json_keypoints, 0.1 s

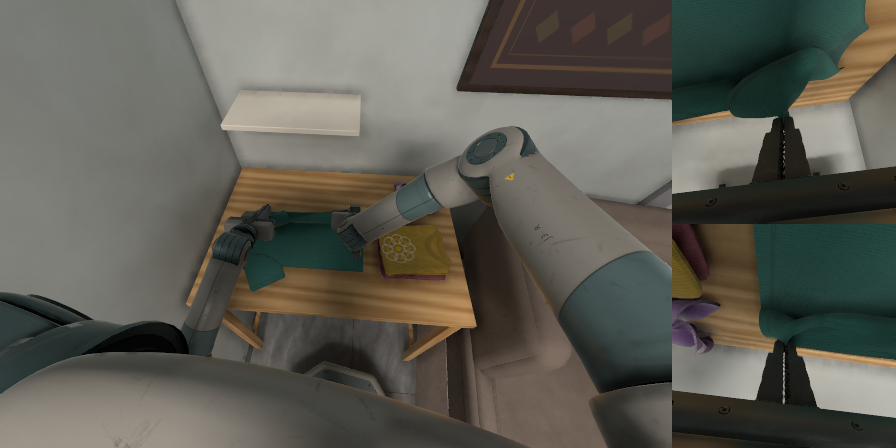R 681 97 68, 78 14 -61, -17 99 0, 4. L 579 371 104, 85 15 -50, -17 99 0, 3. Base. Head 14 54. Camera 125 20 763, 56 14 -81, 25 -97 0
{"right": {"points": [587.7, 81.0, 141.4, 683.2, 85.7, 67.9, 679.1, 108.9, 67.9]}, "left": {"points": [476.7, 353.0, 164.1, 577.0, 382.2, 104.0, 581.0, 359.5, 103.9]}, "base": [0.0, 0.0, 0.000], "head": [0.249, 0.948]}

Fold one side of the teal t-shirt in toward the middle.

{"right": {"points": [607.1, 84.9, 150.7, 698.4, 89.4, 72.1, 694.4, 112.2, 72.2]}, "left": {"points": [512.7, 359.8, 183.7, 609.3, 387.4, 117.1, 613.0, 366.0, 117.2]}, "base": [0.0, 0.1, 0.000], "head": [0.251, 0.948]}
